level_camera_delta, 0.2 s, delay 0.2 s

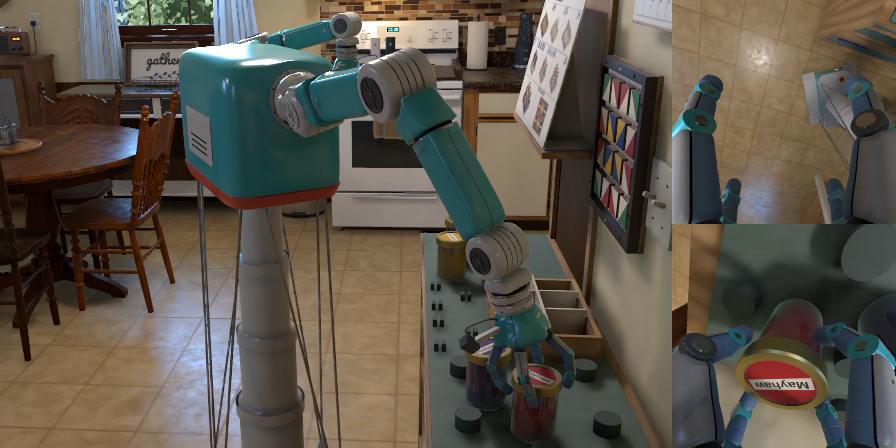R 285 593 987, 29 95 -10, 35 -1 94, 74, tips 0 -44 123, 43 0 123, 0 43 123, -43 0 123. L 25 368 2133, 0 100 0, 83 0 -55, 126, tips 0 73 123, 73 0 123, 0 -73 123, -73 0 123. Base. Camera 687, -1 32 95, 100 2 0

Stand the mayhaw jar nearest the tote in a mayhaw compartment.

R500500500500500500472t500516498i479500496m500478496r520500496 L500500500 B500500500
